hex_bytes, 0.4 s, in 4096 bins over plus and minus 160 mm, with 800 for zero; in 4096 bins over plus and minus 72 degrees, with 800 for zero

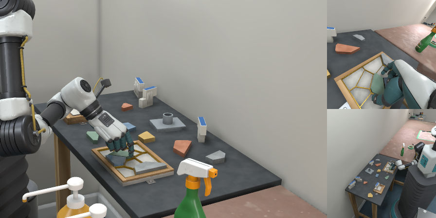R -100 721 1510, 20 95 26, 80 0 -60, 41, tips 15 8 124, 15 85 125, 6 44 67, -10 41 60, -22 41 54. Camera 764, 2 36 93, 100 -4 0

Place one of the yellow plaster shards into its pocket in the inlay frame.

86C7FF6DE8008008008F580080080080080080080080782A80180981A7FD7FF816
